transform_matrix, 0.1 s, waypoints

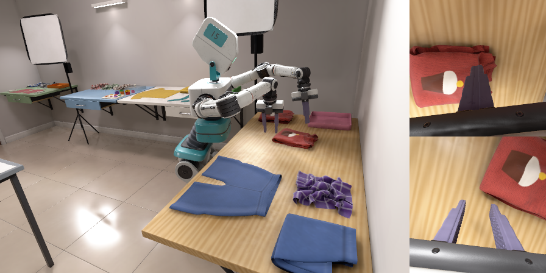R 392 -173 868, 4 20 -98, 99 -13 1, 45. L 583 -55 879, 14 -20 -97, 98 -13 16, 0. Base. Camera 415 -1455 1369, -27 89 -38, 96 26 -8
right matrix: 0.128 0.991 0.036 0.392 0.970 -0.132 0.202 -0.173 0.205 0.009 -0.979 0.868; gripper: 0.045
left matrix: 0.157 0.978 0.135 0.583 0.972 -0.129 -0.196 -0.055 -0.174 0.162 -0.971 0.879; gripper: 0.000
base: 0.000 0.000 0.000

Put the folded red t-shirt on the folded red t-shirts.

right matrix: 0.155 0.987 0.042 0.395 0.966 -0.160 0.201 -0.168 0.205 0.009 -0.979 0.865
left matrix: 0.145 0.979 0.144 0.571 0.974 -0.115 -0.196 -0.050 -0.175 0.169 -0.970 0.876; gripper: 0.015
base: 0.000 0.000 0.001
